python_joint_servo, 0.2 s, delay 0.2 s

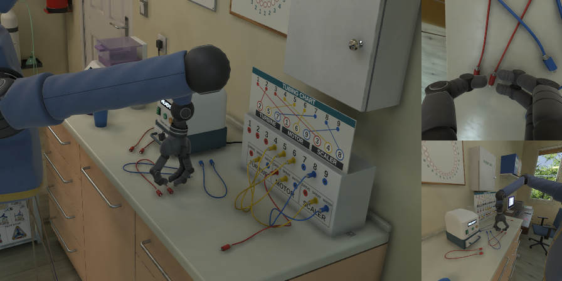R joints 112 31 -120 124 -69 15 160, 571 -135 927, -17 -6 -98, 93 32 -18, 16, tips 0 -19 157, 15 19 159, -15 19 159. Torso joints 686. Base. Camera 79 -1747 1909, 33 84 -44, 94 -34 5
arm.servo_j([1.949, 0.540, -2.086, 2.161, -1.199, 0.263, 2.785])
arm.gripper.move(0.016)
arm.move_thumb(0.000, -0.019, 0.157)
arm.move_index(0.015, 0.019, 0.159)
arm.move_middle(-0.015, 0.019, 0.159)
torso.move(0.686)
base.move(0.000, 0.000, 0.000)

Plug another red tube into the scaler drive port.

arm.servo_j([1.919, 0.526, -2.092, 2.152, -1.186, 0.234, 2.788])
arm.gripper.move(0.017)
arm.move_thumb(0.000, -0.021, 0.158)
arm.move_index(0.015, 0.020, 0.159)
arm.move_middle(-0.015, 0.019, 0.160)
